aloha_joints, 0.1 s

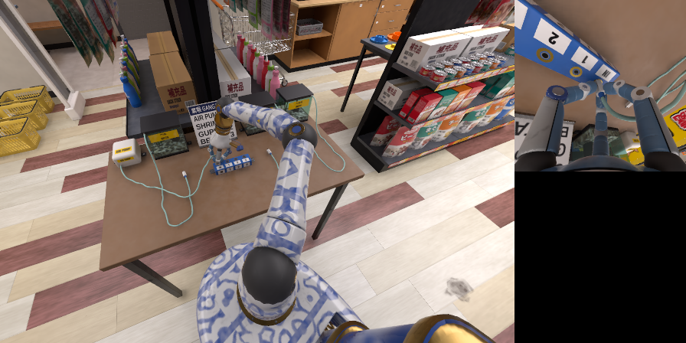R joints 66 74 76 77 124 -75 106, 560 -210 854, 6 27 -96, 20 94 28, 9, tips 0 -14 145, 11 7 143, -8 7 146. Torso joints 498. Camera -6 98 1518, 46 -45 -77, -70 -72 0
[1.158, 1.300, 1.322, 1.348, 2.172, -1.310, 1.849, 0.07, 0.000, -0.014, 0.145, 0.011, 0.007, 0.143, -0.008, 0.007, 0.146, 0.498]

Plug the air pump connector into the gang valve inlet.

[1.160, 1.316, 1.335, 1.346, 2.154, -1.321, 1.854, 0.00, 0.000, -0.015, 0.145, 0.010, 0.007, 0.143, -0.007, 0.007, 0.146, 0.498]
